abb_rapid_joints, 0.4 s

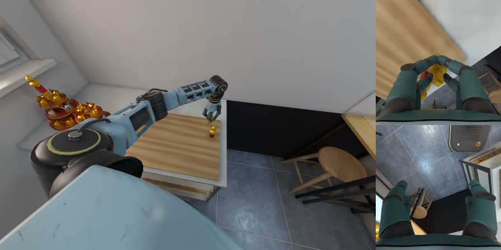R joints 137 103 -112 134 -80 113 126, 300 -369 1061, 0 1 -100, 0 100 1, 112, tips 19 -66 131, 19 66 131, -19 66 131, -19 -66 131. L joints 63 27 -64 59 -117 88 7, 588 220 841, 0 0 -100, 94 -35 0, 0, tips 18 6 131, 19 -8 131, -19 -9 131, -19 9 131. Torso joints 702. Base. Head 36 52. Camera 115 42 1395, 50 36 -79, 59 -81 0
T_ROB_R: MoveAbsJ [136.8,102.6,-112.5,134.5,-79.7,112.7,126.0], vmax, fine, tool0;
T_ROB_R: g_MoveTo 111.7;
T_ROB_R: Set_thumb [18.6,-65.9,131.1];
T_ROB_R: Set_index [18.6,65.8,131.2];
T_ROB_R: Set_middle [-18.6,65.8,131.2];
T_ROB_R: Set_ring [-18.6,-65.8,131.2];
T_ROB_L: MoveAbsJ [62.7,27.0,-63.6,59.4,-117.4,88.0,6.8], vmax, fine, tool0;
T_ROB_L: g_MoveTo 0.0;
T_ROB_L: Set_thumb [18.4,5.9,130.7];
T_ROB_L: Set_index [18.6,-7.5,130.6];
T_ROB_L: Set_middle [-18.6,-8.5,131.0];
T_ROB_L: Set_ring [-18.6,9.3,130.5];
Set_torso [702.3];
Set_base [0.0,0.0,0.0];
Set_head [35.9,52.0];

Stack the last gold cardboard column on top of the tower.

T_ROB_R: MoveAbsJ [136.8,102.5,-112.5,134.5,-79.8,112.7,126.0], vmax, fine, tool0;
T_ROB_R: Set_thumb [18.6,-65.8,131.2];
T_ROB_R: Set_index [18.6,65.7,131.2];
T_ROB_R: Set_middle [-18.6,65.7,131.2];
T_ROB_R: Set_ring [-18.6,-65.7,131.2];
T_ROB_L: MoveAbsJ [57.0,50.4,-58.7,86.3,-110.7,93.0,9.2], vmax, fine, tool0;
T_ROB_L: Set_thumb [18.3,3.7,130.5];
T_ROB_L: Set_index [18.6,-4.3,129.5];
T_ROB_L: Set_middle [-18.6,-5.1,129.5];
T_ROB_L: Set_ring [-18.6,6.4,129.2];
Set_head [35.8,52.0];
